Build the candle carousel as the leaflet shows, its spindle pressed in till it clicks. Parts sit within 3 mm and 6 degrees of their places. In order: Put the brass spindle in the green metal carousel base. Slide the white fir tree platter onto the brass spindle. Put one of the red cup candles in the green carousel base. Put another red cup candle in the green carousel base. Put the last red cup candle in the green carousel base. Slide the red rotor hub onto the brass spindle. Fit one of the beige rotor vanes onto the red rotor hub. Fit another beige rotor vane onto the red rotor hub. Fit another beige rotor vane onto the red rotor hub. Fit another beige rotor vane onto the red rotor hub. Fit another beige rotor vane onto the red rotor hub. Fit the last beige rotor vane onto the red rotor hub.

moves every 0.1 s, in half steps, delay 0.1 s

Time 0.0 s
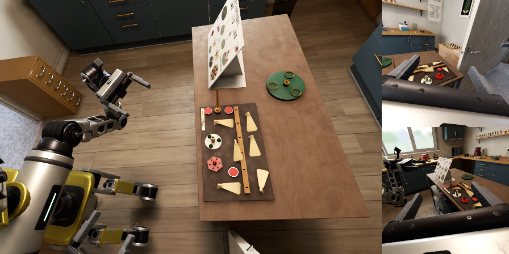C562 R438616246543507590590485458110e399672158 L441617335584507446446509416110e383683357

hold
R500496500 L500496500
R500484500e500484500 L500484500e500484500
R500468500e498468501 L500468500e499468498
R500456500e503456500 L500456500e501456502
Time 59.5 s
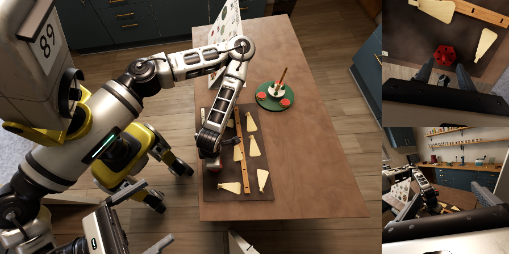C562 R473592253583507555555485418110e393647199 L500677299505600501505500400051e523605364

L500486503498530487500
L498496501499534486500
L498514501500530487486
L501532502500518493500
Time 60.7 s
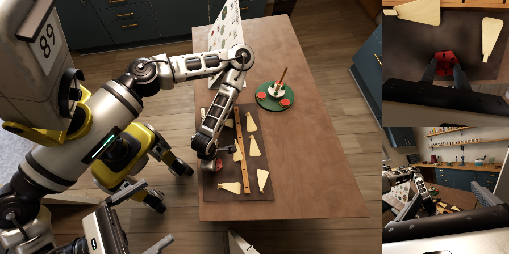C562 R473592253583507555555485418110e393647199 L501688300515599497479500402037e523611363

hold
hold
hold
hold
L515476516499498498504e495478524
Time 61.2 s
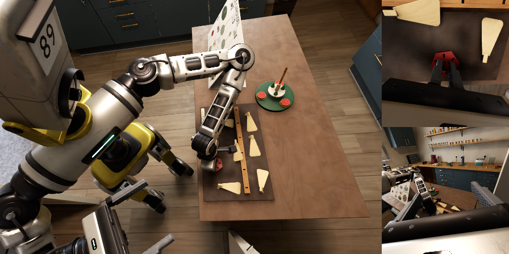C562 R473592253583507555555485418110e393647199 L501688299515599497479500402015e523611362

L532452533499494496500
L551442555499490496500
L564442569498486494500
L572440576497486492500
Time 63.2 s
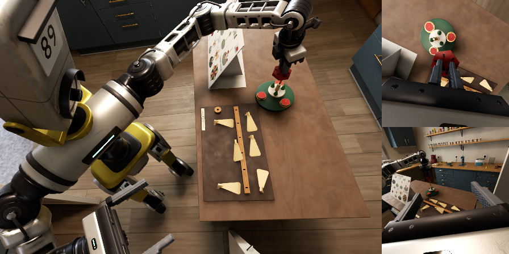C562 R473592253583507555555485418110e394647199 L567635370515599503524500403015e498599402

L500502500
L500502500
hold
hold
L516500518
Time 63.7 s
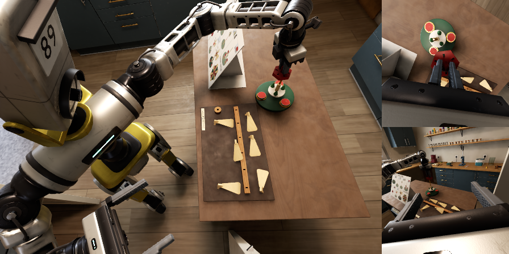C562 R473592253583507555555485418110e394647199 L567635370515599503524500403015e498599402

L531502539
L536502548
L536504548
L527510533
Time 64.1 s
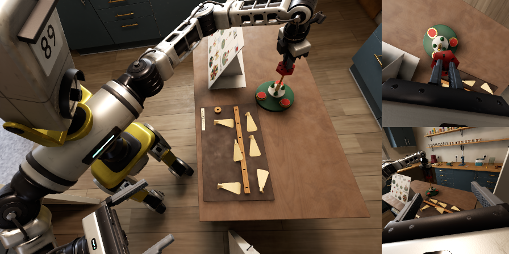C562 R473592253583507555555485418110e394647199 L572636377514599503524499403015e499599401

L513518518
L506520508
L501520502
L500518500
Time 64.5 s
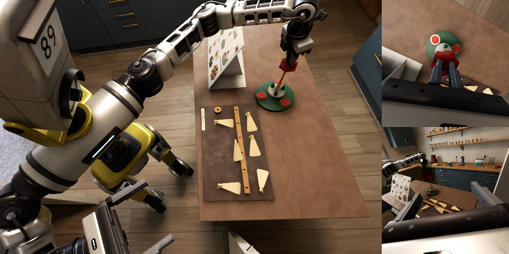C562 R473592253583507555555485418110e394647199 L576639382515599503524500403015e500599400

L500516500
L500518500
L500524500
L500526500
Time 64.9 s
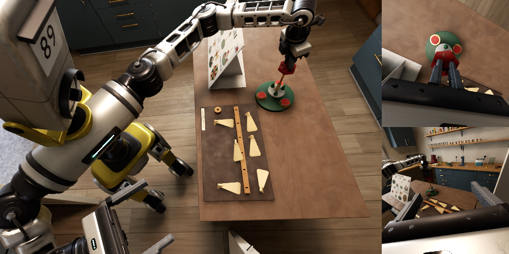C562 R473592253583507555555485418110e394647199 L576643382515599503524500403015e500599401

L500524500
L500514500
hold
hold
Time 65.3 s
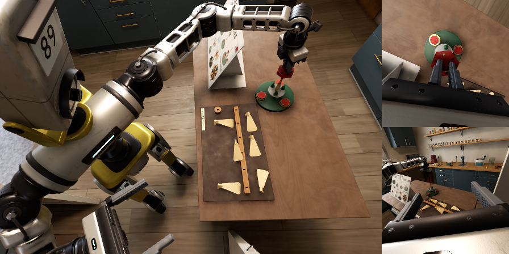C562 R473592253583507555555485418110e394647199 L576648382515599503524500403015e499600401

L500500500500500500535
hold
hold
hold
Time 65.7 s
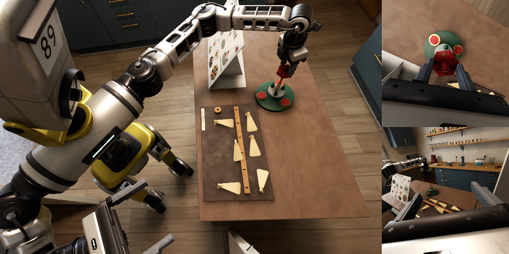C562 R473592253583507555555485418110e394647199 L576648382515599503524500403050e499600401

L500488500
L497468500
L496454498
L493450498
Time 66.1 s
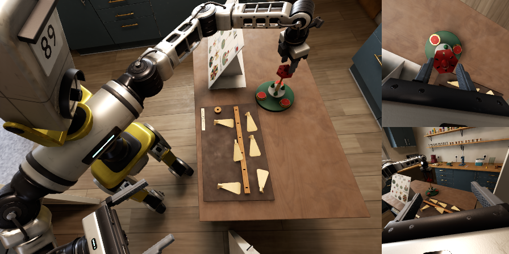C562 R473592253583507555555485418110e394647199 L576643382515599503524500403050e499599401

L496462498
L499482498
hold
hold
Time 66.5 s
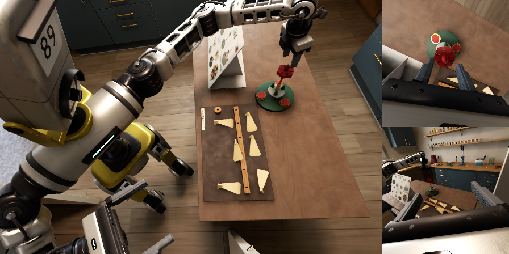C562 R473592253583507555555485418110e394647199 L575637382515599503524500403050e500599401

L486510488505514496500
L472520476510532493503
L459526465514546492500
L452532459514554492500
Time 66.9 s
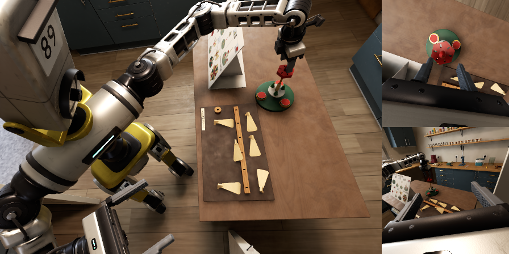C562 R473592253583507555555485418110e394647199 L571639378519598506507504400053e497599403

L452540459513558498500e468508521
L455546459511560502503e478508514
L457554462510560507500e486502511
L459558465508560511500e495498506
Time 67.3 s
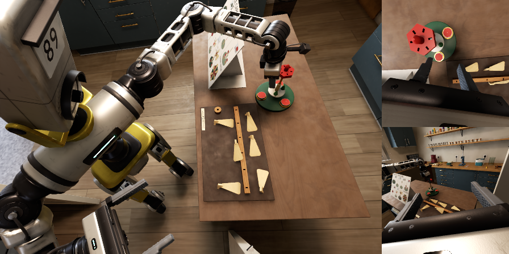C562 R473592253583507555555486418110e395648198 L561649369524597506463514408056e490601408

L462560469508560517500e503498500
L461562471507558520500e512498496
L461566471506558521500e518500491
L464566475505558524503e524500485
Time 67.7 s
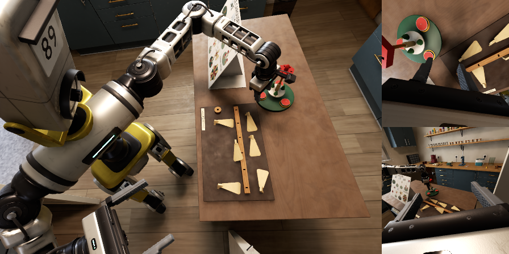C562 R473592253583507555555485418110e394647199 L552663362513599503425512435056e490600408

L465564476507556522500e532502479
L466562475506554521500e533506478
L473552480506546518500
L478540487504536515500
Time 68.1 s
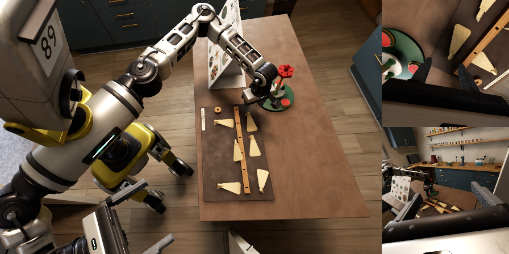C562 R473592253583507555555485418110e394647199 L544677357498600506404499473059e496601403

L487522492502520509500
hold
hold
hold
L502514506500500503463
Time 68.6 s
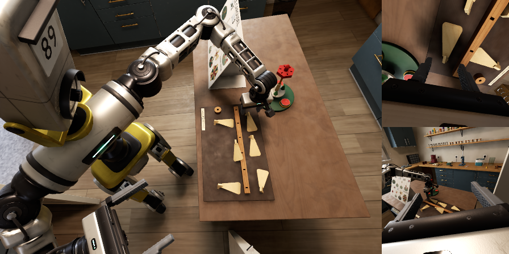C562 R473592253583507555555485418110e394647199 L542681355493599508401494485059e500602401

L500530510501500504460
L499534508501500504500
L499528506
L500516503
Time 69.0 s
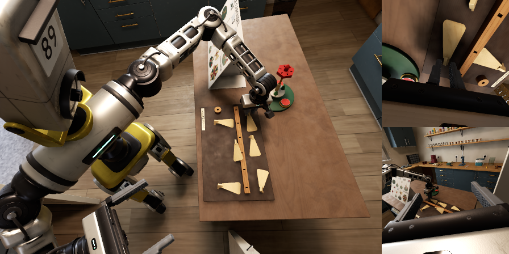C562 R473592253583507555555485418110e394647199 L542686357491599508401492485019e501602400

L500506500
hold
hold
L500500500500500500481
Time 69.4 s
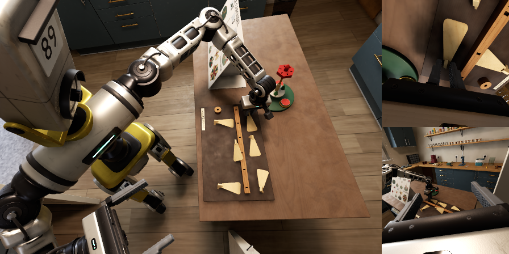C562 R473592253583507555555485418110e394647199 L542688357490599508401492485019e501603399

hold
hold
hold
hold
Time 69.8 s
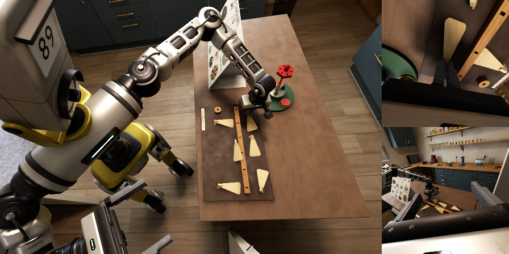C562 R472592253583507555555485418110e394647199 L541687357490599508401491485007e501602399

hold
L503480500500500497500
L507448502500500493500
L525418514500502483500
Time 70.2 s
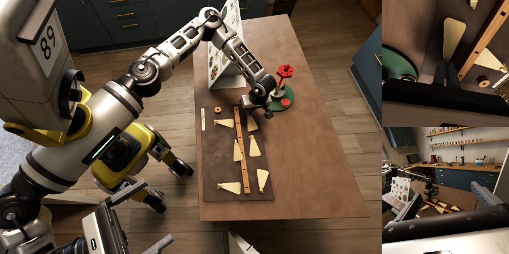C562 R473592253583507555555486418110e394647199 L542686357491599508401492485007e501602400

L544400525498504474500
L554396529499506471500
Re498500501 L562398533499506471500e473502517
L566402535498506477500e486506508
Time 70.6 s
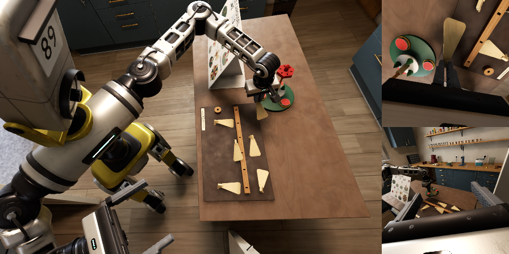C562 R473592253583507555555485418110e394647199 L550665362509599507401509488007e493600406

L569410539495506486500
L572428543492506503500
L573444545489504518500
L563468538490504523500
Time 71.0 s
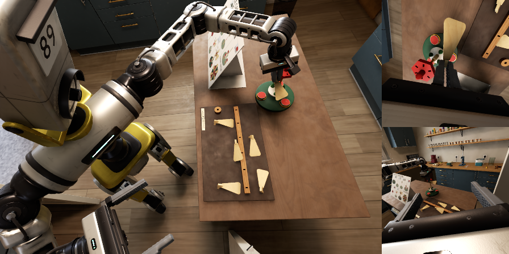C562 R472592253583507555555485418110e394647199 L565645370518598502402518492007e494600405

L546494528490504520500
L526506515494502512500
L509508506
hold
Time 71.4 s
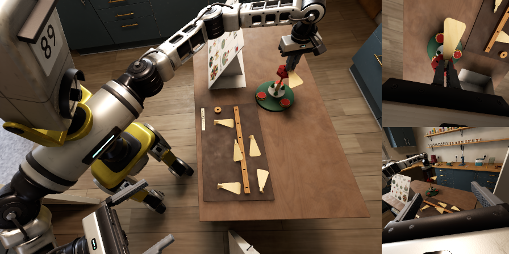C562 R473592253583507555555485418110e394647199 L576642377503600494400502494007e505599396

hold
hold
L502504499506500501500
L502504499508500501500
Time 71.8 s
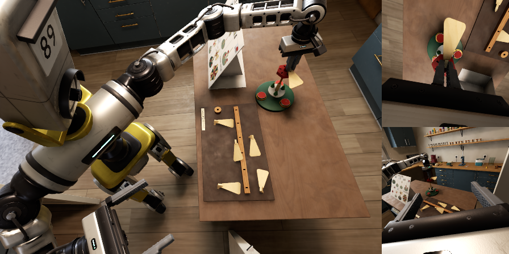C562 R473592253583507555555485418110e394647199 L576642377503600494400503494007e505599396

L499504498506500501500
L498504501
L500504500
L500506500
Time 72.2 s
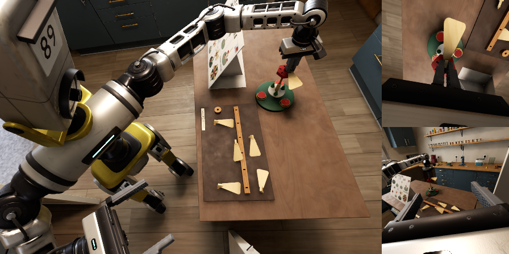C562 R473592253583507555555485418110e394647199 L576643377502600498400502494007e506599395

L500508500
L500508500
hold
hold
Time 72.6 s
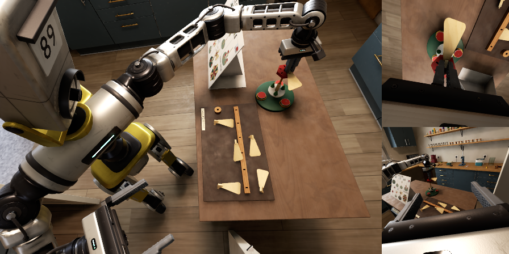C562 R473592253583507555555485418110e394647199 L576644377502600498400502494007e505599395

hold
L500508500
L500514500
L500512500
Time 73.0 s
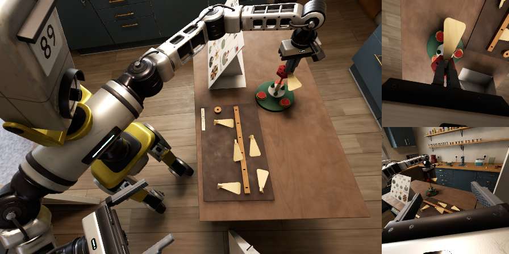C562 R473592253583507555555485418110e394647199 L576645377502600498400502494007e505599395

hold
hold
L500500500500500500510
L500500500500500500504
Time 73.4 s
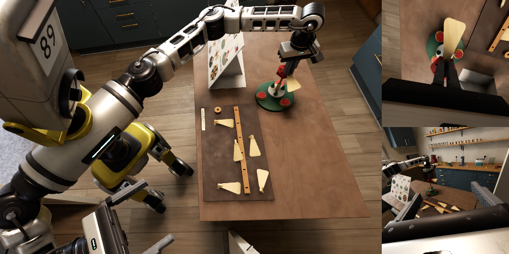C562 R473592253583507555555485418110e394647199 L576647377502600498400502494007e505599396

L500498500
L500486500
L500472500500500500540
L500462500500500500540
